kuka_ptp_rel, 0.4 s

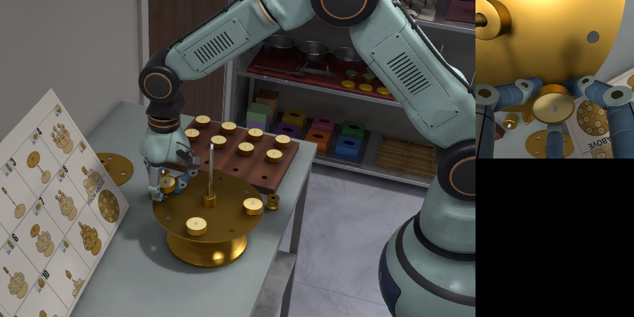R joints 9 30 94 1 49 -22, 512 -80 109, 0 -1 -100, 97 23 -1, 24, tips 0 -22 145, 16 9 145, -16 9 145. Torso joints 279. Base. Camera 394 942 901, -2 -82 -57, -100 -2 6

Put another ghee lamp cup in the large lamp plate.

GRIP(33.2)
SET_thumb({thumb_x 0.0, thumb_y -0.2, thumb_z 1.2})
SET_index({index_x 2.3, index_y 1.3, index_z 1.2})
SET_middle({middle_x -1.2, middle_y 0.2, middle_z 0.5})
